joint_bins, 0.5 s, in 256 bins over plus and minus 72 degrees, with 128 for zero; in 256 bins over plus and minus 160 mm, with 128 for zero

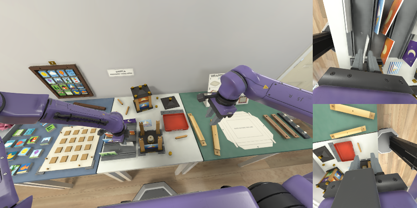R joints 154 76 44 130 72 116 -80, 370 -290 302, 0 0 -100, -100 -1 0, 34. L joints 128 24 30 120 -59 -47 -18, 406 152 90, 0 0 -100, 99 -15 0, 17. Torso joints 786. Base. Camera 129 -9 701, 67 -8 -74, -11 -99 0

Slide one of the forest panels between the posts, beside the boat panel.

128 128 128 128 128 128 128 92 124 126 126 126 124 132 129 45 128 128 128 128
